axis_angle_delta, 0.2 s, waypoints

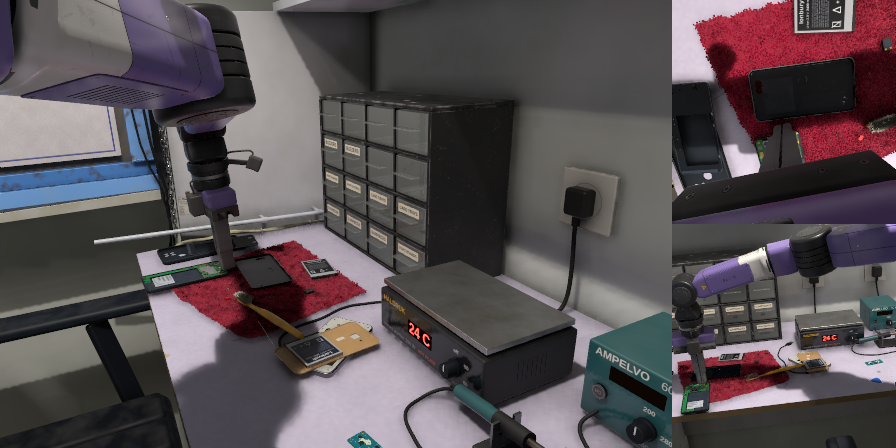R 618 628 26, 7 0 -100, 6 -100 1, 1. Camera 442 -221 367, 40 86 -31, 90 -44 -3

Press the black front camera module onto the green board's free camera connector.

position: 0.0 -0.1 -0.7; rotation: -0.37 -0.85 -0.38 0.1; gripper: 0.5
